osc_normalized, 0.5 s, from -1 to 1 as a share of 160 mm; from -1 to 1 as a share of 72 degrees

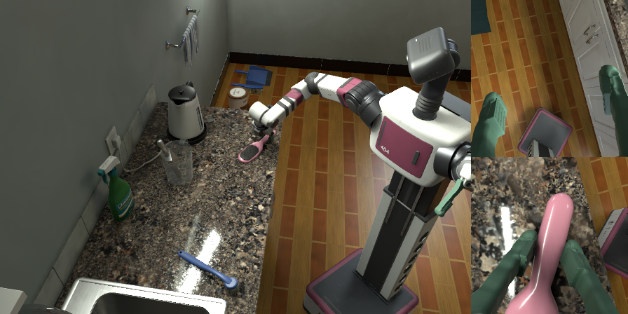R 177 -569 27, -35 -16 -92, -25 97 -7, 27. L 296 295 450, 53 20 -83, 67 -70 26, 100. Camera 1074 493 1243, -41 -59 -69, -82 58 -1

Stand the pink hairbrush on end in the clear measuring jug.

[0.083, -0.134, 0.184, -0.305, 0.030, 0.169, 1.00, 0.000, 0.000, 0.000, 0.000, 0.000, 0.000, -1.00]
